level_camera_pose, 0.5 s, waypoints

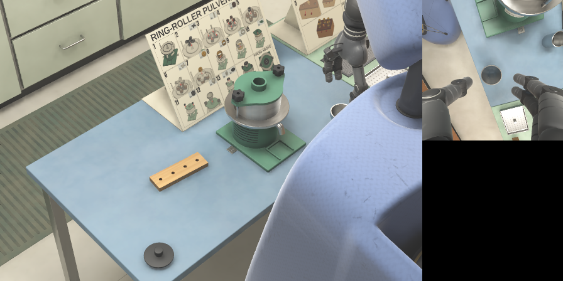R 384 1198 1394, 0 100 0, -38 0 92, 84, tips 0 -54 177, 15 53 178, -15 53 178. Base. Camera 1360, 1 71 70, 100 -1 0
R596799598500600500462500592084t500500500i500500500m500500500 B500500500

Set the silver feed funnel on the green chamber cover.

R599818598500600500461500592084
